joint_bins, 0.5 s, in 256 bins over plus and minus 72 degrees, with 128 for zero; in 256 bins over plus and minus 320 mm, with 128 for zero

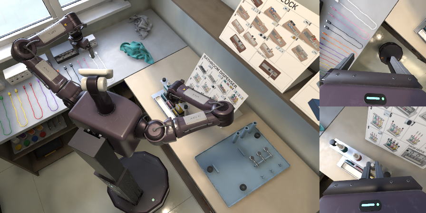R joints 102 53 -115 129 -60 -37 156, 474 -170 977, 58 3 -82, 5 -100 0, 13. L joints -1 136 1 104 -74 44 112, 398 443 1180, 0 0 -100, 0 -100 0, 110. Torso joints 769. Base. Camera -271 -475 2190, 44 28 -86, 44 -89 -6

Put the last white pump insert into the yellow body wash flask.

122 128 126 125 135 123 122 0 128 128 128 128 128 128 128 255 128 128 128 128
